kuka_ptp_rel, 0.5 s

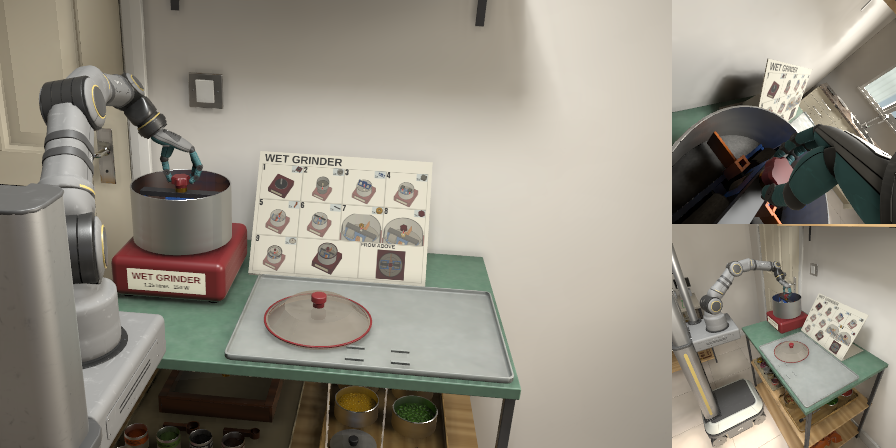R joints -21 43 -17 61 -26 78 94, 592 -4 1044, 0 0 -100, 16 -99 0, 34, tips 12 16 104, 21 60 105, 4 64 106. Torso joints 578. Base. Camera -795 -447 1506, 93 6 -37, 8 -100 4

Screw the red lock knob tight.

PTP_REL {A1 0.03, A2 0.09, A3 -0.01, A4 -0.13, A5 0.03, A6 0.04, A7 -0.04}
GRIP(52.2)
SET_thumb({thumb_x 0.8, thumb_y -9.8, thumb_z -0.7})
SET_index({index_x -0.3, index_y 12.3, index_z -0.5})
SET_middle({middle_x -0.3, middle_y 9.1, middle_z -0.6})
